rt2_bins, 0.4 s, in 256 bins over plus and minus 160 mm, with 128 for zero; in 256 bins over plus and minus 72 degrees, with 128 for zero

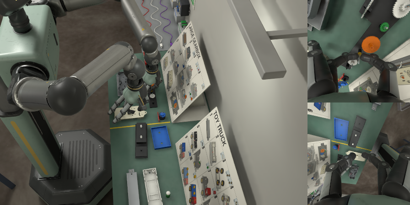R 446 -223 239, -3 -1 -100, -93 -36 3, 14, tips 0 -16 145, 23 102 130, 0 15 146, -23 102 129. L 531 42 27, -4 -2 -100, 84 54 -5, 3, tips 0 13 129, 23 -97 134, 0 -8 130, -23 -98 133. Base. Camera 445 -957 1251, 6 60 -80, 99 -10 0

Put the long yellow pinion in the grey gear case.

0 128 128 128 128 128 128 227 128 128 128 128 128 128 128 128 128 128 128 128 126 129 155 128 128 128 252 128 128 128 128 128 128 128 128 128 128 129 129 128 128 128
